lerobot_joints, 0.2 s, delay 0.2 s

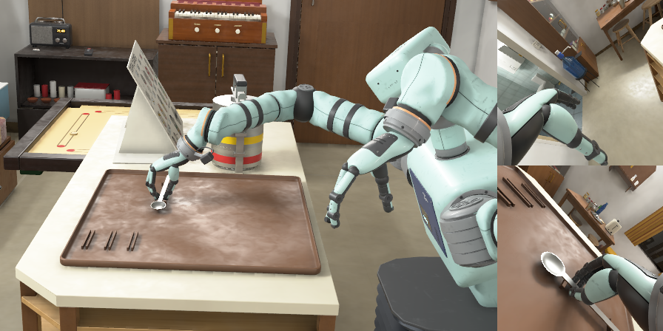R joints 107 67 -81 88 85 -67 73, 720 -227 20, 7 0 -100, 100 0 7, 6, tips 13 31 104, 20 50 105, 6 50 105. L joints 88 137 -29 116 144 -110 84, 386 430 267, 0 0 -100, -87 -50 0, 81, tips 13 10 103, 18 -89 104, 3 -90 105. Torso joints 83. Base. Camera 573 1335 640, -3 -94 -33, -100 2 5
{"right_j1.pos": 107.2, "right_j2.pos": 67.4, "right_j3.pos": -81.0, "right_j4.pos": 87.6, "right_j5.pos": 85.2, "right_j6.pos": -67.5, "right_j7.pos": 73.2, "right_grip.pos": 7, "right_thumb_x.pos": 12.9, "right_thumb_y.pos": 31.5, "right_thumb_z.pos": 104.3, "right_index_x.pos": 19.7, "right_index_y.pos": 50.3, "right_index_z.pos": 105.3, "right_middle_x.pos": 5.5, "right_middle_y.pos": 49.9, "right_middle_z.pos": 105.1, "left_j1.pos": 87.7, "left_j2.pos": 137.1, "left_j3.pos": -28.6, "left_j4.pos": 116.4, "left_j5.pos": 144.4, "left_j6.pos": -109.9, "left_j7.pos": 84.2, "left_grip.pos": 100, "left_thumb_x.pos": 12.7, "left_thumb_y.pos": 10.4, "left_thumb_z.pos": 103.3, "left_index_x.pos": 17.8, "left_index_y.pos": -89.1, "left_index_z.pos": 104.2, "left_middle_x.pos": 3.4, "left_middle_y.pos": -89.6, "left_middle_z.pos": 105.2, "t1.pos": 82.9, "forward.pos": 0.0, "left.pos": 0.0, "turn_left.pos": 0.0}

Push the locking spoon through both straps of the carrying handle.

{"right_j1.pos": 108.6, "right_j2.pos": 68.3, "right_j3.pos": -80.5, "right_j4.pos": 88.2, "right_j5.pos": 87.2, "right_j6.pos": -69.5, "right_j7.pos": 73.4, "right_grip.pos": 0, "right_thumb_x.pos": 13.6, "right_thumb_y.pos": 39.8, "right_thumb_z.pos": 101.3, "right_index_x.pos": 18.9, "right_index_y.pos": 45.3, "right_index_z.pos": 104.1, "right_middle_x.pos": 5.3, "right_middle_y.pos": 44.9, "right_middle_z.pos": 103.3, "left_j1.pos": 87.8, "left_j2.pos": 137.2, "left_j3.pos": -28.6, "left_j4.pos": 116.5, "left_j5.pos": 144.4, "left_j6.pos": -109.8, "left_j7.pos": 84.2, "left_grip.pos": 100, "left_thumb_x.pos": 12.7, "left_thumb_y.pos": 10.4, "left_thumb_z.pos": 103.3, "left_index_x.pos": 17.8, "left_index_y.pos": -89.1, "left_index_z.pos": 104.2, "left_middle_x.pos": 3.4, "left_middle_y.pos": -89.6, "left_middle_z.pos": 105.2, "t1.pos": 83.0, "forward.pos": 0.0, "left.pos": 0.0, "turn_left.pos": 0.0}
